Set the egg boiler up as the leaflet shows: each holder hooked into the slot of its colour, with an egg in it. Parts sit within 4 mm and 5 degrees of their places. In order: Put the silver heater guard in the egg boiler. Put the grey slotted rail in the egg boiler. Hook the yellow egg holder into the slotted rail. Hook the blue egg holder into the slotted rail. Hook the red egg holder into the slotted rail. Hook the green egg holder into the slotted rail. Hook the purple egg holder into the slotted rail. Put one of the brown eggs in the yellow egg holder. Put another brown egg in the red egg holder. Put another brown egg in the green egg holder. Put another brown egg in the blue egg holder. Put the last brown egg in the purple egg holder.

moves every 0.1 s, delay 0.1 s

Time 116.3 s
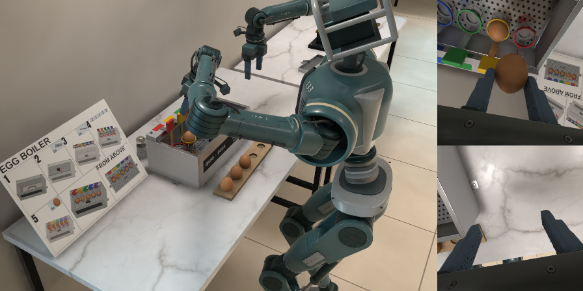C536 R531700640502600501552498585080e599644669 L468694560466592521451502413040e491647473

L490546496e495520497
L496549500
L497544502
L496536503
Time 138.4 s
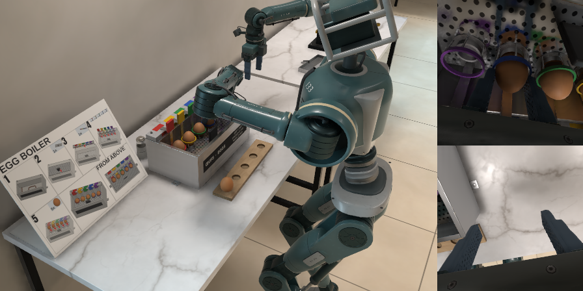C536 R531700640502600501552499586080e599645669 L486726600460590518450495413039e492660519

L499496500502500495500
L499497500502500495500
L499498500502500497500
hold
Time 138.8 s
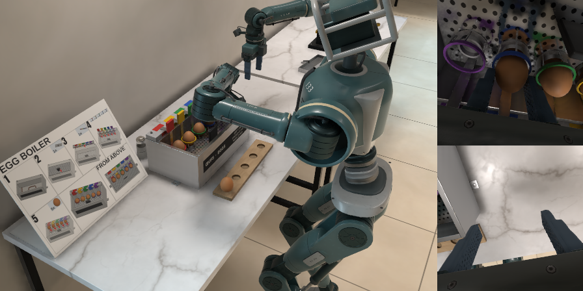C536 R531700640502600501552498586080e599645669 L486725600466592521450501413039e491660517

hold
L501502499
L502504499
L501505499
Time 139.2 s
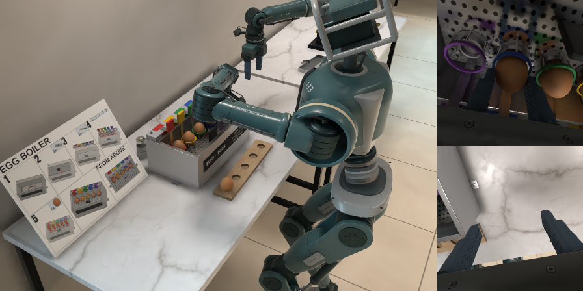C536 R531700640502600501552499586080e599645669 L486726600466592521450501413039e491661516

L500504500
hold
hold
L500501500500500500510
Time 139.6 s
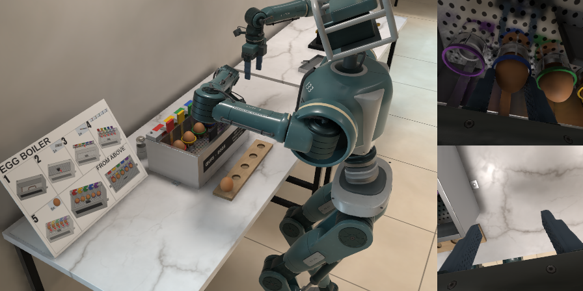C536 R531700640502600501552499586080e599645669 L486726600466592521450502413039e491661516

L500501500500500499508
hold
L500499500500500500500
hold
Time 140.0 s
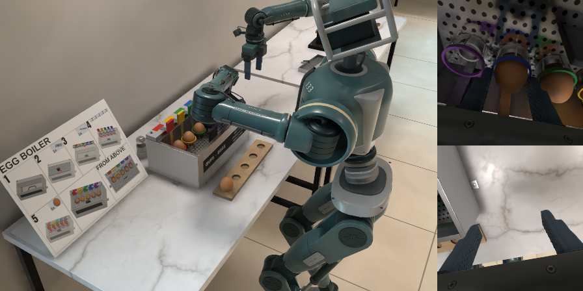C536 R531700640502600501552499586080e599646669 L486727600467592521450502413047e490661516

hold
hold
L503489498
L506477494
L505472486499500499500e499481487
